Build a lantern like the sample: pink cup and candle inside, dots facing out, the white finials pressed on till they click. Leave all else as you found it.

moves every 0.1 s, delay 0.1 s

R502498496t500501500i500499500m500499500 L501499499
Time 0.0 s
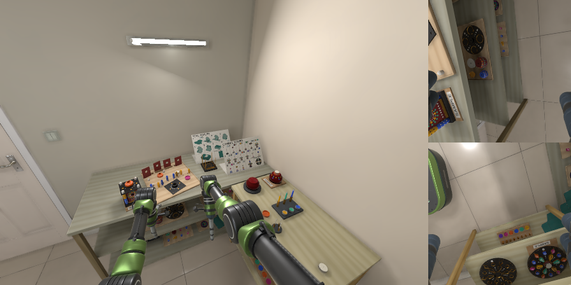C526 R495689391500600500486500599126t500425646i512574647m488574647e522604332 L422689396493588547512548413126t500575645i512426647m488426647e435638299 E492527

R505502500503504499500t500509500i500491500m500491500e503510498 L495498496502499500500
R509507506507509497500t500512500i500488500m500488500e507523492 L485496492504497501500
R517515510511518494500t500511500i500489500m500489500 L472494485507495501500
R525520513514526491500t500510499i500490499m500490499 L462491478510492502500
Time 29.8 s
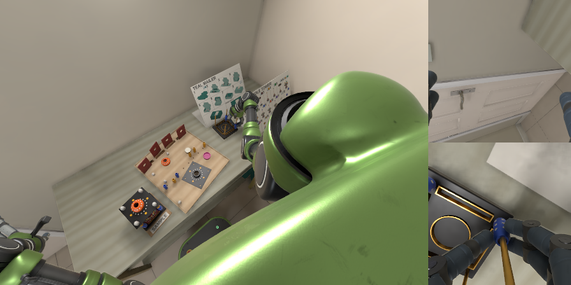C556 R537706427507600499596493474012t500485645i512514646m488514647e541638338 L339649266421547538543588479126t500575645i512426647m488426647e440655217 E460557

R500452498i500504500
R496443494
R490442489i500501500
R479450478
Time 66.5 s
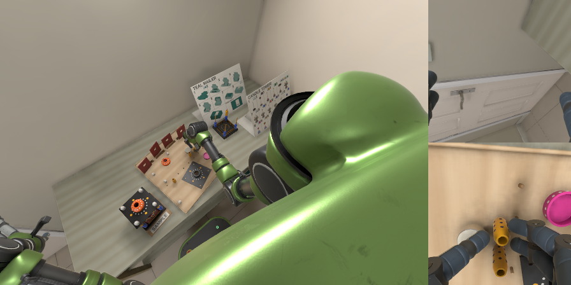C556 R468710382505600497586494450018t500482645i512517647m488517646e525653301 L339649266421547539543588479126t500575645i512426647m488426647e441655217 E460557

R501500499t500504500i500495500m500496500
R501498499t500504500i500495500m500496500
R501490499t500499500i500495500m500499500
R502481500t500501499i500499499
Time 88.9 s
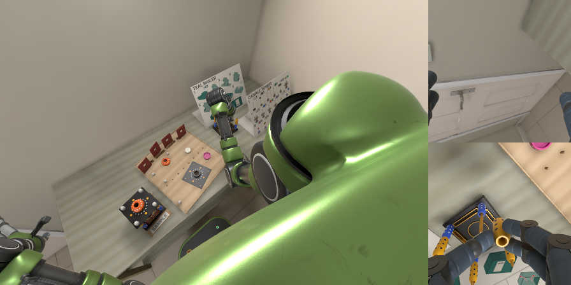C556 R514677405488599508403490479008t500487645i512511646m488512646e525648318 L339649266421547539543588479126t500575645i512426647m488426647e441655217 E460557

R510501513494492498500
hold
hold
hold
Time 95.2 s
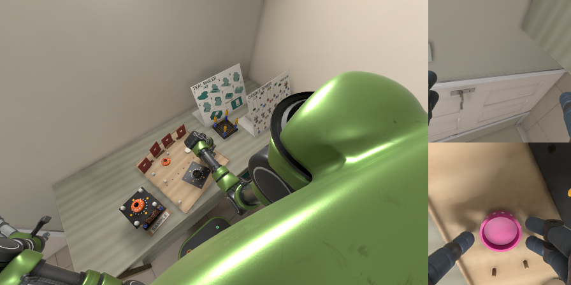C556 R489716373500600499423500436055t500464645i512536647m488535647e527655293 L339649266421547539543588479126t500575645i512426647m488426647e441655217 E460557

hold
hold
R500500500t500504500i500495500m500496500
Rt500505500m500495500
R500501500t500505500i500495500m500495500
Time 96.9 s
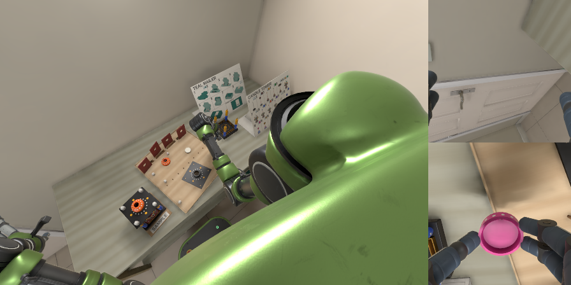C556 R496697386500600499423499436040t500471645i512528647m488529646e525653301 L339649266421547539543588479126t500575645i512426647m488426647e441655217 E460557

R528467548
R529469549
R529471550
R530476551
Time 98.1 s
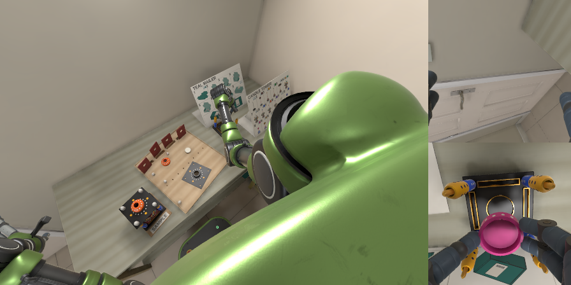C556 R520690429500600499423499436040t500471645i512528647m488529646e524640333 L339649266421547539543588479126t500575645i512426647m488426647e441655217 E460557

R501546498
R500539498
R500528499
R500514499
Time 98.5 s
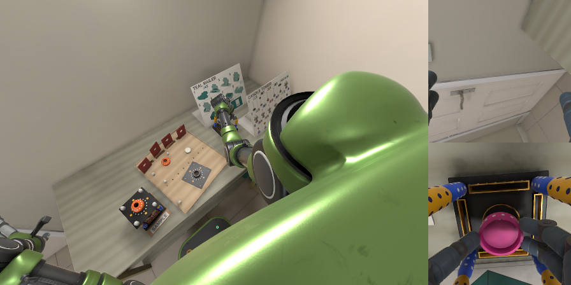C556 R521707429500600499423499436040t500471645i512529647m488529646e524640334 L339649266421547538543588479126t500575645i512426647m488426647e441655217 E460557

R500505499
hold
hold
hold
hold
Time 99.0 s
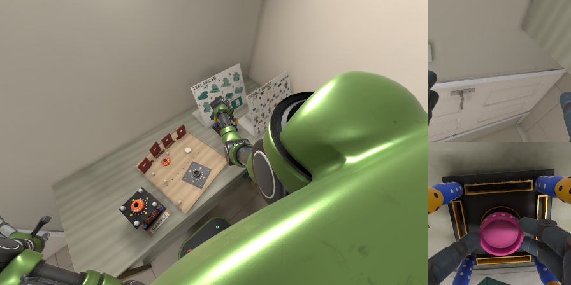C556 R520710429500600500423500436040t500471645i512529647m488529646e524639334 L339649266421547538543588479126t500575645i512426647m488426647e441655217 E460557

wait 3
R500502498500500501500
R499505498500500502500
R499507498
R500507499
R500506500
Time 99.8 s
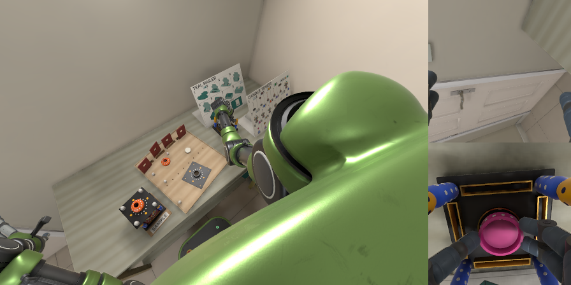C556 R520712429498600499423498436040t500471645i512529647m488529646e524639334 L339649266421547538543588479126t500575645i512426647m488426647e441655217 E460557

R501506499
R500504499
hold
hold
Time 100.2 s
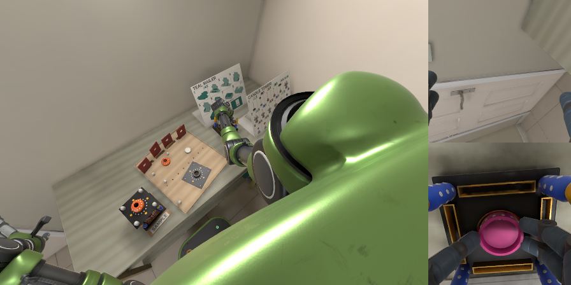C556 R520714429498600499423498436040t500471645i512528646m488529646e524639335 L339649266421547538543588479126t500575645i512426647m488426647e441655217 E460557

hold
Rt500507499i500493499m500493499
R501498499t500502500i500498500m500498500
R501497499t500499500i500501500m500501500
R501495499t500498500i500502500m500502500
R500489498t500497500i500503500m500503500
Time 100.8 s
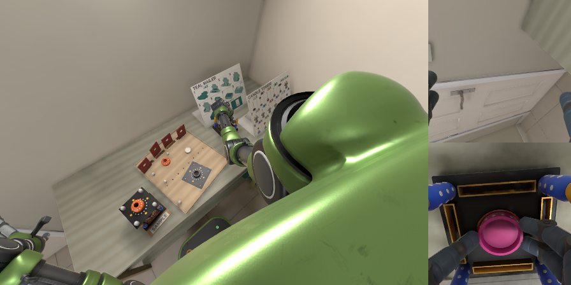C556 R520714429498600500423498436042t500470645i512529647m488530647e524639335 L339649266421547538543588479126t500575645i512426647m488426647e441655217 E460557

R497483496t500497500i500503500m500503500
R488480490i500503500
R477482482t500498500
R464486472m500501500
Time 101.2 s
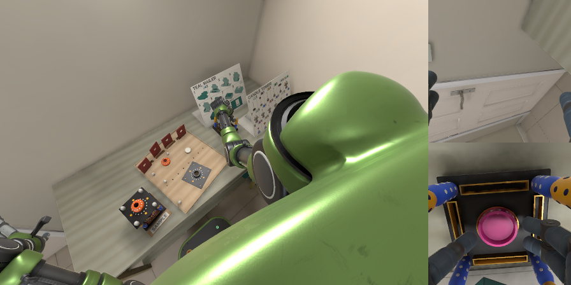C556 R519709428498600500423498436049t500467645i512532647m488533647e524640333 L339649266421547538543588479126t500575645i512426647m488426647e441655217 E460557

R455490465
R450494462t500499500
R448496461499500500500
R448498461
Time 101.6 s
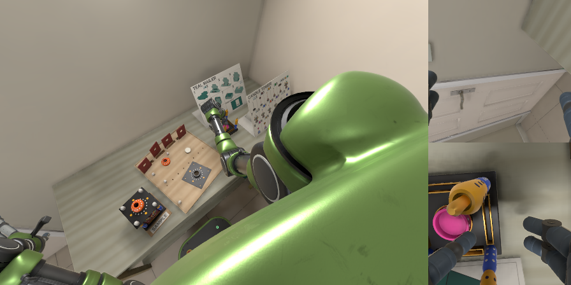C556 R505706417498600500423499436050t500466645i512533647m488533647e520645324 L339649266421547538543588479126t500575645i512426647m488426647e441655217 E460557

R448499460
R449500460499500501500
R449501460
R449501461
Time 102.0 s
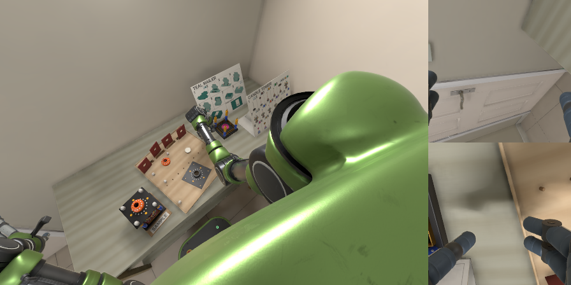C556 R486705403499600499423498436051t500465645i512533647m488533647e516647317 L339649266421547538543588479126t500575645i512426647m488426647e441655217 E460557

R449502461
R453503463
R458505467
R468507475
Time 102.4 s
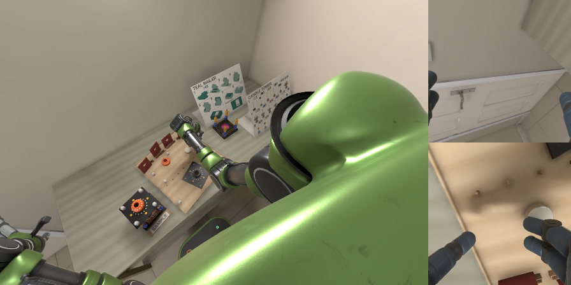C556 R468706390498600499423498436051t500465645i512533647m488533647e511647313 L339649266421547538543588479126t500575645i512426647m488426647e441655217 E460557

R479508483
R490506491
R496502497499500501500
hold
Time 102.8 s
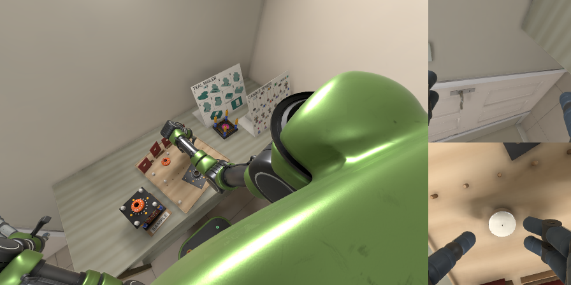C556 R459709383498600499423498436051t500465645i512533647m488533647e507647311 L339649266421547539543588479126t500575645i512426647m488426647e441655217 E460557

R501499500
hold
hold
hold
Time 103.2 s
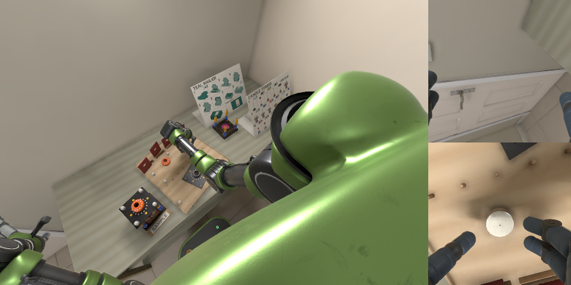C556 R459709383497600498423497436051t500465645i512533647m488533647e507647311 L339649266421547539543588479126t500575645i512426647m488426647e441655217 E460557

hold
R501500500
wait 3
R501507499500500499500
R501515498
R500519498
R500517499
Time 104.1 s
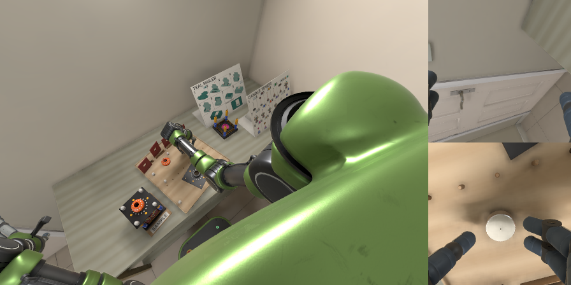C556 R459712383498600498423497436051t500465645i512533647m488533647e507646312 L339649266421547539543588479126t500575645i512426647m488426647e441655217 E460557

R501510499
R501504500
hold
hold
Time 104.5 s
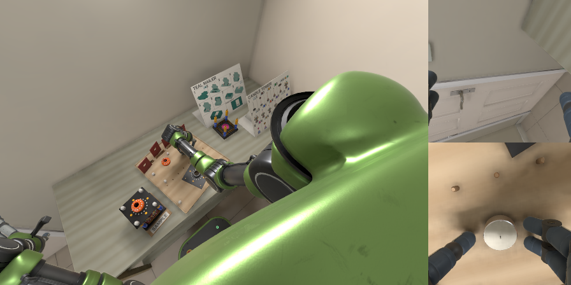C556 R459716383498600498423497436051t500465645i512533647m488533647e506646312 L339649266421547539543588479126t500575645i512426647m488426647e441655217 E460557

hold
R501500499t500505501i500495500m500495500
R501501499
Rt500505500i500495500m500495500
R501501500t500506500i500495500m500495500
R500501500t500506500i500495500m500495500
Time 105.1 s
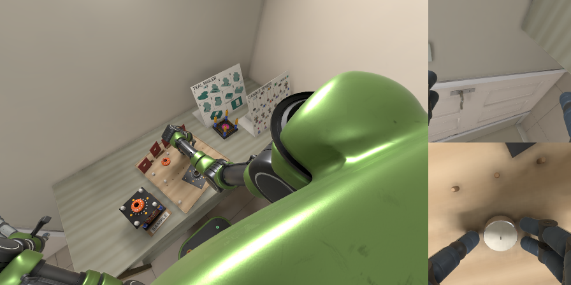C556 R459716383498600498423497436042t500470646i512529647m488529647e506646312 L339649266421547539543588479126t500575645i512426647m488426647e441655217 E460557

Rt500505500i500495500m500495500
Rt500506500i500495500m500495500
R501497499t500501500i500494500m500495500
R501490499t500504499i500498499m500498499
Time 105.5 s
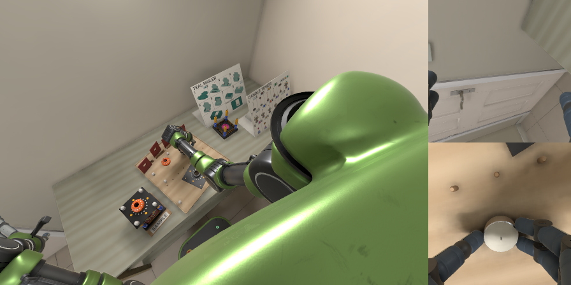C556 R458717383498600498423497436032t500475646i512524647m488525647e506646312 L339649266421547539543588479126t500575645i512426647m488426647e441655217 E460557

R503482501t500507497i500496498m500496498
R510476506t500511496i500494498m500494498
R519474513
R532474522500501500500t500508498i500493498m500493498
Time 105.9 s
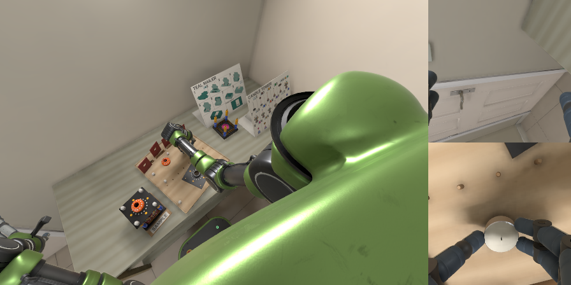C556 R459713383498600498423497436031t500476645i512524647m488524647e507646312 L339649266421547539543588479126t500575645i512426647m488426647e441655217 E460557

R541475530i500492498m500492498
R548478534500502500500
R550480536500502500500
R550482536500502500500
